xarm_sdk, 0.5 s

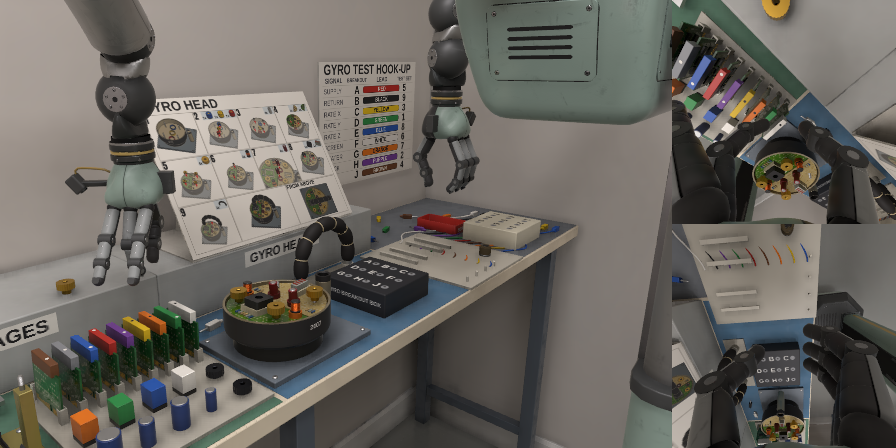R 378 -320 203, -1 -1 -100, -100 4 1, 44, tips 0 -32 145, 23 30 147, 0 30 147, -23 30 147. L 570 227 150, 0 -2 -100, 60 -80 1, 33, tips 0 26 145, 23 -103 129, 0 -24 147, -23 -102 129. Base. Camera -135 651 427, 60 -75 -28, -78 -63 0
right.set_servo_cartesian([377.9, -320.3, 203.2, 179.7, -0.3, -92.2])
right.set_gripper_position(296)
right.move_thumb(0.0, -31.8, 145.1)
right.move_index(23.0, 30.1, 146.6)
right.move_middle(0.0, 29.8, 146.8)
right.move_ring(-23.0, 30.2, 146.6)
left.set_servo_cartesian([569.5, 226.7, 149.7, 179.2, 0.7, 36.5])
left.set_gripper_position(221)
left.move_thumb(0.0, 26.3, 145.1)
left.move_index(23.0, -102.6, 129.1)
left.move_middle(0.0, -24.1, 146.7)
left.move_ring(-23.0, -102.3, 129.2)
base.move(0.0, 0.0, 0.0)

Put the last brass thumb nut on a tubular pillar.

right.set_servo_cartesian([378.0, -320.4, 203.1, 179.7, -0.3, -92.2])
right.set_gripper_position(294)
right.move_thumb(0.0, -31.2, 144.9)
right.move_index(23.0, 30.1, 146.7)
right.move_middle(0.0, 30.7, 146.8)
left.set_servo_cartesian([643.1, 298.3, 158.9, 179.6, 0.6, 81.7])
left.move_thumb(0.0, 26.8, 145.1)
left.move_index(23.0, -101.9, 129.1)
left.move_middle(0.0, -24.0, 146.6)
left.move_ring(-23.0, -102.8, 129.2)
base.move(-0.2, 0.1, 0.0)
